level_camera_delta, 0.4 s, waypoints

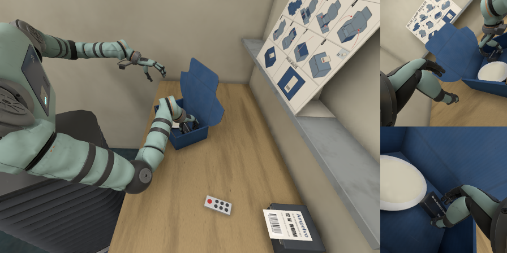R 9 570 585, 0 100 0, 87 0 48, 49, tips 13 8 105, 18 70 105, 3 70 105. L -151 412 796, 42 90 -5, -90 43 9, 61, tips 13 -2 104, 17 -76 105, 3 -76 105. Base. Camera 1405, 2 68 73, 100 -3 0

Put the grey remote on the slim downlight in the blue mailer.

R500412500500500500502t500499500i500500500m500500500 L500500500500500500501t500500500i500501500m500500500 B500500500
